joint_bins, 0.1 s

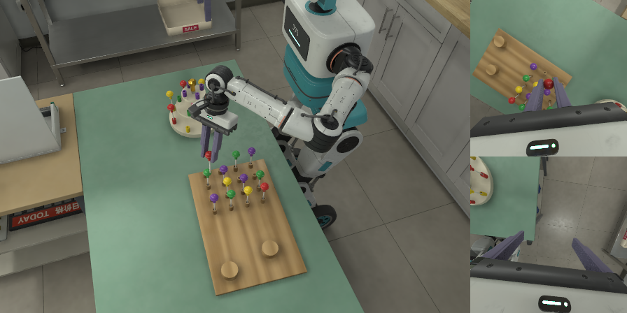R joints 111 79 -87 107 -79 112 -150, 370 -420 232, 0 0 -100, 0 -100 0, 128. L joints 98 49 -81 92 81 -103 80, 539 318 209, 20 16 -97, 64 -77 0, 25. Torso joints 322. Base. Camera 676 1048 1148, -18 -59 -79, -96 29 0

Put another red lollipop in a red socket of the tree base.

128 128 128 128 128 128 128 255 127 124 130 136 131 127 130 38 128 128 128 128
